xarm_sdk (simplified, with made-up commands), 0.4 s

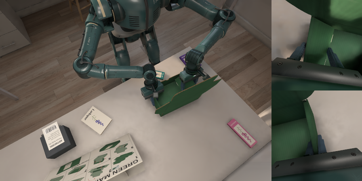R 533 -116 25, 45 2 -90, 4 -100 0, 9. L 527 93 56, 25 2 -97, 4 -100 -1, 67. Base. Camera 774 -314 836, -39 15 -91, 39 92 -2
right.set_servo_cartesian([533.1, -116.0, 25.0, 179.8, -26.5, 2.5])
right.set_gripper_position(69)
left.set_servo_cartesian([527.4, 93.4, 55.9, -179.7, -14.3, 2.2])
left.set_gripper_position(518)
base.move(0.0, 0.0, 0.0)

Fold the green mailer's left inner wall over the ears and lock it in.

right.set_servo_cartesian([534.2, -115.1, 19.3, 179.9, -28.2, 2.1])
right.set_gripper_position(0)
left.set_servo_cartesian([527.0, 107.9, 31.2, -179.5, -21.8, 2.2])
left.set_gripper_position(353)
